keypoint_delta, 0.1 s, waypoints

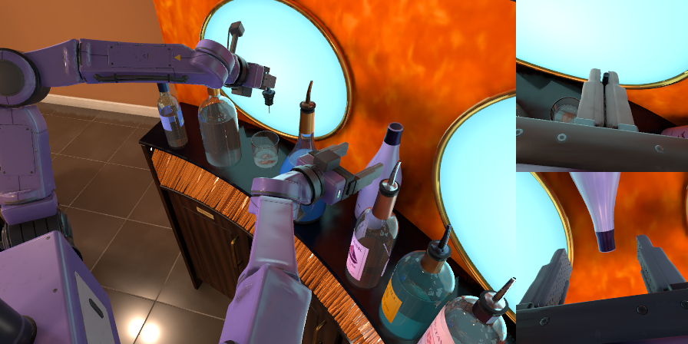R 169 461 496, 79 17 59, -60 3 80, 74. L 2 431 757, 53 56 63, 81 -12 -57, 6. Camera 717, -4 70 72, 100 5 0

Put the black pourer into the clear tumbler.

R494496490497510505494505503 L509546519460533503466531490
